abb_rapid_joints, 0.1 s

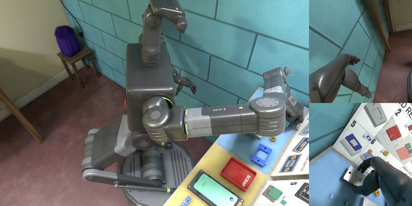R joints 110 14 -115 80 70 -85 115, 612 -107 841, 2 -1 -100, 69 -72 2, 47, tips 15 11 124, 24 72 126, 7 72 125, -9 40 62, -21 39 56. L joints 46 84 -111 131 -27 -51 110, 239 325 610, 0 0 -100, -100 0 0, 96, tips 15 12 123, 21 -106 124, 4 -106 125, -13 -107 122, -28 -104 102. Torso joints 195. Base. Camera 51 -672 1688, -1 66 -75, 99 -8 -9
T_ROB_R: MoveAbsJ [110.4,13.9,-114.6,80.2,69.7,-85.4,115.2], vmax, fine, tool0;
T_ROB_R: g_MoveTo 46.6;
T_ROB_R: Set_thumb [14.7,10.6,124.5];
T_ROB_R: Set_index [23.9,72.4,125.7];
T_ROB_R: Set_middle [6.8,72.0,125.2];
T_ROB_R: Set_ring [-9.4,40.4,61.6];
T_ROB_R: Set_little [-20.8,39.1,56.3];
T_ROB_L: MoveAbsJ [45.9,83.8,-111.3,131.3,-26.8,-51.2,110.0], vmax, fine, tool0;
T_ROB_L: g_MoveTo 96.0;
T_ROB_L: Set_thumb [15.0,12.0,123.1];
T_ROB_L: Set_index [21.1,-105.7,124.2];
T_ROB_L: Set_middle [4.0,-106.2,125.3];
T_ROB_L: Set_ring [-12.6,-106.9,121.6];
T_ROB_L: Set_little [-28.2,-104.4,102.2];
Set_torso [195.0];
Set_base [0.0,0.0,0.0];

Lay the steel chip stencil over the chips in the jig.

T_ROB_R: MoveAbsJ [113.7,18.2,-114.1,92.1,70.6,-89.1,121.0], vmax, fine, tool0;
T_ROB_R: g_MoveTo 32.1;
T_ROB_R: Set_thumb [14.8,16.3,124.3];
T_ROB_R: Set_index [23.6,69.2,125.3];
T_ROB_R: Set_middle [6.7,68.8,124.5];
T_ROB_R: Set_ring [-10.4,41.4,60.4];
T_ROB_R: Set_little [-21.0,40.1,54.7];
Set_base [-0.1,0.0,0.0];
